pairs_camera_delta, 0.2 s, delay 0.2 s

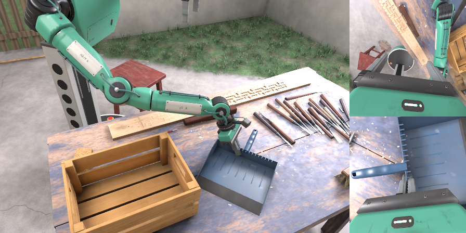R 254 139 1029, 43 82 38, -49 56 -67, 3. L 59 -379 946, -2 76 65, -36 60 -71, 110. Camera 798, 1 -76 -65

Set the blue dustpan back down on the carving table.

R: position x=+0 y=+0 z=-1 rotation rx=+0.1 ry=+0.0 rz=+0.0 grip=+37 | L: position x=+0 y=+0 z=+0 rotation rx=-0.1 ry=+0.0 rz=+0.0
